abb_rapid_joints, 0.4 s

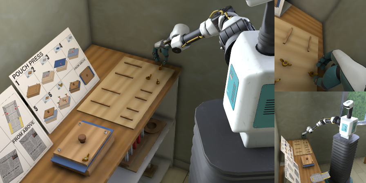R joints -37 69 59 65 -13 38, 176 -787 844, 1 0 -100, 64 -77 0, 28, tips 15 25 124, 24 68 126, 7 68 125, -10 40 66, -21 39 60. Torso joints 442. Base. Camera 382 858 2001, -4 -77 -63, -100 6 -1
MoveAbsJ [-37.1,68.6,59.3,65.0,-13.0,37.7], vmax, fine, tool0;
g_MoveTo 27.7;
Set_thumb [15.0,25.2,124.3];
Set_index [24.1,68.0,125.6];
Set_middle [6.5,67.8,125.1];
Set_ring [-10.0,40.0,66.3];
Set_little [-21.3,39.5,59.7];
Set_torso [442.0];
Set_base [0.0,0.0,0.0];

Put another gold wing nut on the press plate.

MoveAbsJ [-27.1,63.1,53.9,67.0,-16.7,25.7], vmax, fine, tool0;
g_MoveTo 28.0;
Set_thumb [15.0,24.9,124.4];
Set_index [24.2,68.2,125.6];
Set_middle [6.5,68.0,125.1];
Set_ring [-10.1,40.0,66.4];
Set_little [-20.5,39.5,59.4];
